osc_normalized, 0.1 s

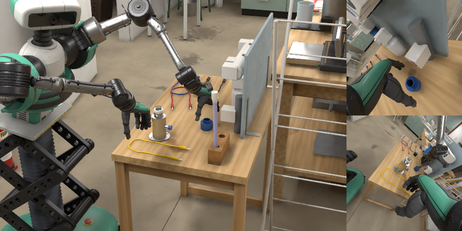R 437 -70 918, 1 -1 -100, 12 99 -1, 59, tips 15 10 124, 21 84 125, 4 84 125, -12 85 122, -27 84 111. L 597 296 829, 1 0 -100, -43 -90 0, 96, tips 15 10 123, 24 -105 124, 7 -105 125, -10 -40 66, -22 -39 59. Base. Camera 1074 -1441 1760, -30 83 -46, 94 33 -2

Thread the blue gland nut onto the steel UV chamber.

[0.000, 0.000, 0.000, 0.000, 0.000, 0.000, -0.23, 0.000, 0.000, 0.000, 0.000, 0.000, 0.000, 0.000, 0.000, 0.000, 0.000, 0.000, 0.000, 0.000, 0.000, 0.000, -0.001, -0.006, -0.012, 0.000, 0.000, 0.000, -0.53, -0.001, -0.019, -0.005, 0.000, 0.017, -0.003, 0.000, 0.000, 0.000, 0.000, 0.000, 0.000, 0.000, 0.000, 0.000, 0.000, 0.000, 0.000]
